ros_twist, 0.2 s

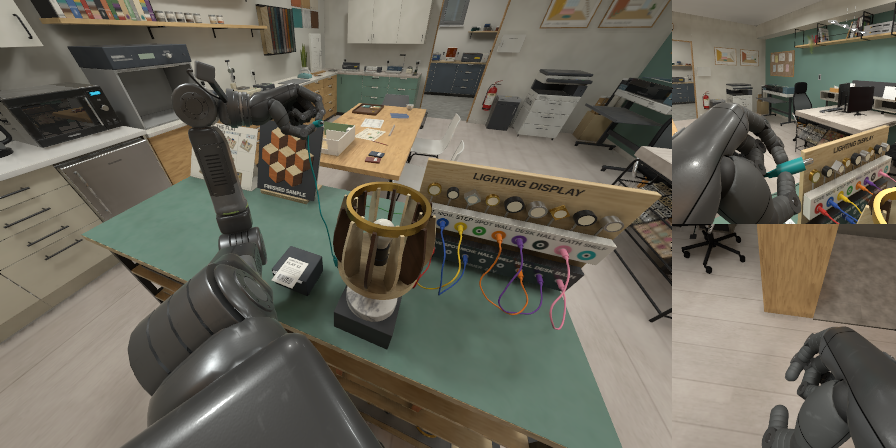R 563 -397 127, 42 31 -85, 33 -93 -17, 15, tips 17 26 106, 17 68 108, 6 43 74, -10 40 66, -22 39 60. L 309 463 469, 54 -63 -56, -82 -23 -53, 1, tips 18 -35 106, 20 -56 108, 6 -45 62, -10 -43 55, -22 -42 51. Base. Head 52 40. Camera 44 68 614, 47 60 -65, 79 -61 0

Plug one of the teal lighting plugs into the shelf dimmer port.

right_twist: {linear: {x: -0.002, y: 0.000, z: 0.001}, angular: {x: 0.00, y: 0.00, z: 0.00}}
right_gripper: {position: 0.015}
right_thumb: {thumb_x: 0.000, thumb_y: 0.000, thumb_z: 0.000}
right_index: {index_x: 0.000, index_y: 0.000, index_z: 0.000}
right_middle: {middle_x: 0.000, middle_y: 0.000, middle_z: 0.000}
right_ring: {ring_x: 0.000, ring_y: 0.000, ring_z: 0.000}
right_little: {little_x: 0.000, little_y: 0.000, little_z: 0.000}
left_twist: {linear: {x: -0.142, y: -0.033, z: 0.103}, angular: {x: -0.04, y: -0.22, z: -0.06}}
left_gripper: {position: 0.001}
left_thumb: {thumb_x: 0.003, thumb_y: -0.013, thumb_z: -0.010}
left_index: {index_x: 0.005, index_y: 0.011, index_z: -0.011}
left_middle: {middle_x: 0.000, middle_y: 0.000, middle_z: 0.000}
left_ring: {ring_x: 0.000, ring_y: 0.000, ring_z: 0.000}
left_little: {little_x: 0.000, little_y: 0.000, little_z: 0.000}
cmd_vel: {linear: {x: 0.000, y: 0.000}, angular: {z: 0.00}}
head: {pan: 0.00, tilt: 0.00}
